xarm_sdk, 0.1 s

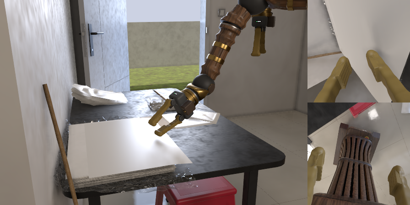R 361 51 261, 0 0 -100, 0 -100 0, 100. L 563 449 67, 39 78 -49, -21 -44 -87, 26. Camera 176 1110 345, 50 -83 -26, -86 -51 -2
right.set_servo_cartesian([361.5, 50.9, 261.0, 179.8, 0.2, 0.0])
right.set_gripper_position(850)
left.set_servo_cartesian([563.1, 449.4, 67.1, -119.4, -0.2, -26.2])
left.set_gripper_position(220)

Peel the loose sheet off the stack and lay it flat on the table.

right.set_servo_cartesian([361.2, 50.5, 261.0, 179.9, 0.1, 0.0])
left.set_servo_cartesian([515.9, 419.0, 66.0, -119.3, -0.1, -26.1])
